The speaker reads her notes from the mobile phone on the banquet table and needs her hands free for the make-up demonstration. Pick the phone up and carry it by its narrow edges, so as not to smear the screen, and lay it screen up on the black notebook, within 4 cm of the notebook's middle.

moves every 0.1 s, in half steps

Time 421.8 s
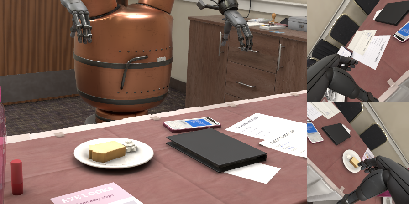C516 R453554584500600500555500416081t513490603i518589604m503590605r489590602e416452653 L568566643500600500446500584080t513510603i518411604m503411605r489410602e566460713

hold
R500502500 L500502500
R500512500e500514500 L500512500e500514500
R500526500e500528502 L500528500e500528502
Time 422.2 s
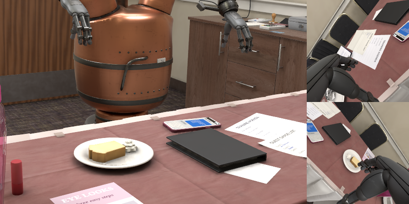C516 R453556584500600500555500416081t513490603i518589604m503590605r489590602e416454653 L568568643500600500446500584080t513510603i518411604m503411605r489410602e567461712

R500540500e500540500 L500540502e500540500
R500548500e497546495 L500548500e503546496
R500550500e495548495 L500550500e505550495
R500544502e498544498 L500544500e502544498
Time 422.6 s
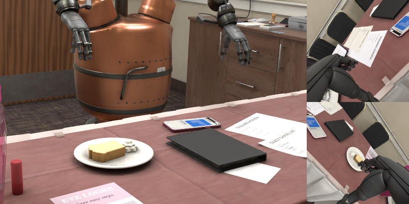C516 R453566584500600500555500416081t513490603i518589604m503590605r489590602e415463652 L568578643500600500446500584080t513510603i518411604m503411605r489410602e567471712

R500540502e500540500 L500540500e500540500
R500538502e500540500 L500538502e500540500
R500540500e500540500 L500538500e500540500
R500540500e500540500 L500538500e500540502
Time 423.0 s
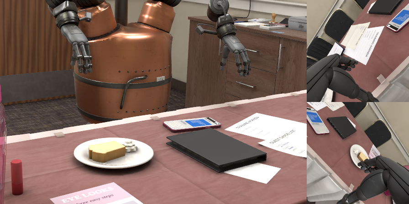C516 R453575585500600500555500416081t513490603i518589604m503590605r489590602e415472652 L568587643500600500446500584080t513510603i518411604m503411605r489410602e567480712

R500538500e502538502 L500538500e500538502
R500536500e502538502 L500538502e500540502
R500538500e500540500 L500540502e500540500
R500540500e500540500 L500540500e500540500
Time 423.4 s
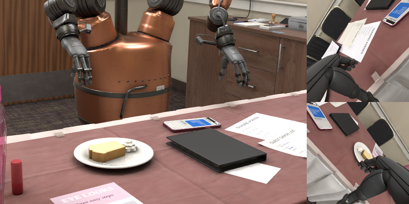C516 R453584584500600500555500416081t513490603i518589604m503590605r489590602e415481652 L568596643500600500446500584080t513510603i518411604m503411605r489410602e567489712

R500536500e502538502 L500534500e498536502
R500526502e505532507 L500526500e493530505
R498512502e505516507 L500512500e495516503
hold
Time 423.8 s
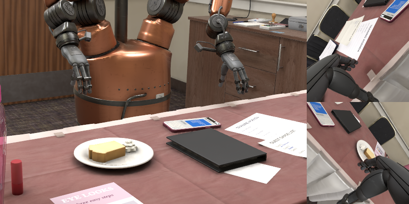C516 R453588585500600500555500416081t513490603i518589604m503590605r489590602e416487653 L568600643500600500446500584080t513510603i518411604m503411605r489410602e566495713

hold
hold
hold
R525502499500502498500
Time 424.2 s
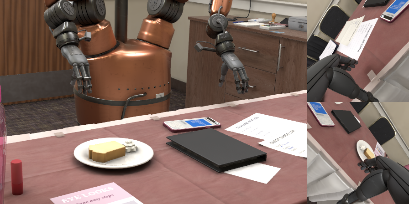C516 R453589584500600500554500416081t513490603i518589604m503590605r489590602e416487653 L568600643500600500446500584080t513510603i518411604m503411605r489410602e567495713

R549504498501504496500
R572508499501504494500
R588510498504506493500
R598510498504508493500
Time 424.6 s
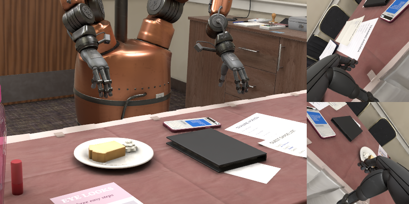C516 R470590584505600502551499414081t513490603i518589604m503590605r489590602e424488648 L568600643500600500446500584080t513510603i518411604m503411605r489410602e567495713

R603508497502508492500
R603510497502506492500
R605510497502506492500
R605510497502508492500
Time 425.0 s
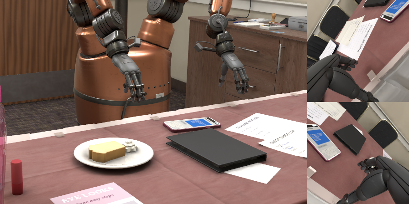C516 R493593583511599503546497411081t513490603i518589604m503590605r489590602e439491643 L568600643500600500446500584080t513510603i518411604m503411605r489410602e567495713

R602510499502508490500
R604514499502508490500
R603516497502508492500
R597520496502506492500
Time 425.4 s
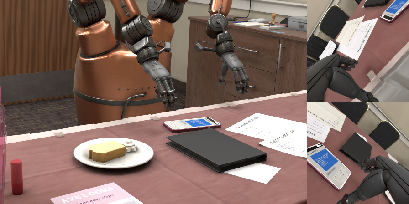C516 R516596583517598504541496409081t513490603i518589604m503590605r489590602e456495640 L568600643500600500446500584080t513510603i518411604m503411605r489410602e567495713

R588522498502506492500
R572524499501504494500
R553522499
R529514500
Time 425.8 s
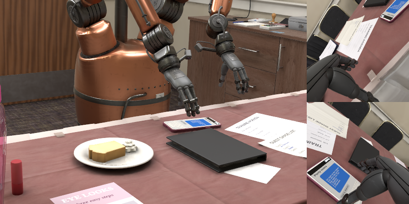C516 R530601582520598504539496408081t513490603i518589604m503590605r489590602e468502639 L568601643500600500446500584080t513510603i518411604m503411605r489410602e567495713

hold
hold
hold
hold
hold
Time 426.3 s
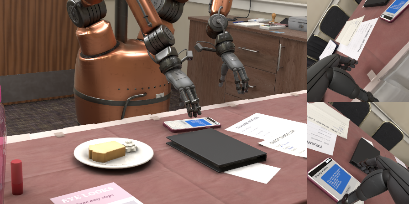C516 R530601582521598504539496408081t513490603i518589604m503590605r489590602e469503638 L568601643500600500446500584080t513510603i518411604m503411605r489410602e567495713

R504514499
R509530498500502500500
R509536498
R506532499
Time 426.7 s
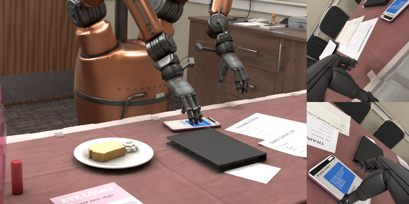C516 R532607582520598504538496408081t513490603i518589604m503590605r489590602e470507636 L568601643500600500446500584080t513510603i518411604m503411605r489410602e567495713

R502528500
R500524500
R500518502
R500512500
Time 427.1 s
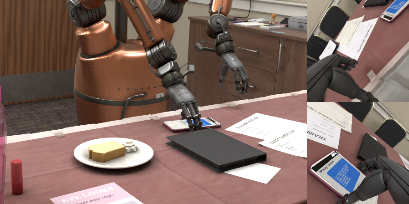C516 R532612582521598504538496408081t513490603i518589604m503590605r489590602e470512634 L568601643500600500446500584080t513510603i518411604m503411605r489410602e567495713

hold
hold
Rt500505501i500495501m500494500r500494500
R500500502t500512501i500488501m500488500r500488500
Rt500508501i500494500m500488500r500489500
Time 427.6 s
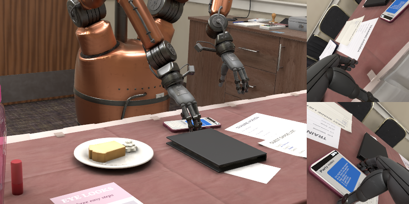C516 R532612582521598504538496408078t513493604i518583606m503585605r490583602e470512633 L568600643500600500446500584080t513510603i518411604m503411605r489410602e567495713

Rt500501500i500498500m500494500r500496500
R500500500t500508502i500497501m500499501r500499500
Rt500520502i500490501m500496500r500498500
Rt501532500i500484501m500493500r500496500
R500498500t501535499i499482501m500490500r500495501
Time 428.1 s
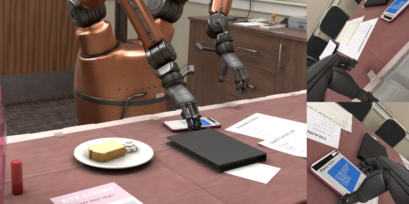C516 R532612582521598504538496408073t513495604i518581605m504581605r489581602e470512633 L568600643500600500446500584080t513510603i518411604m503411605r489410602e567495713

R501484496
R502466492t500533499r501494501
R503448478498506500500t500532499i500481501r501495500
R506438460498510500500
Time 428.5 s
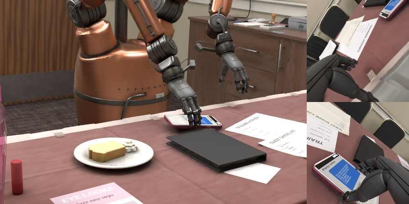C516 R532606579521598504536496407060t514504606i517569607m503583605r489582602e472508637 L568600643500600500446500584080t513510603i518411604m503411605r489410602e567495713

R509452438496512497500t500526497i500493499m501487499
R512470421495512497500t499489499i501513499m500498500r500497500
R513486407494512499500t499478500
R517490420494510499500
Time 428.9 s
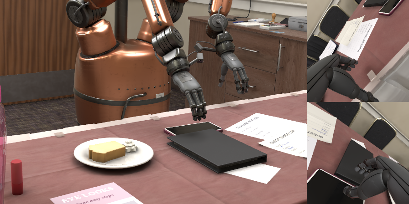C516 R535599563522597499528493404052t513510605i518573606m503575605r490577602e490513645 L568601643500600500446500584080t513510603i518411604m503411605r489410602e567495713

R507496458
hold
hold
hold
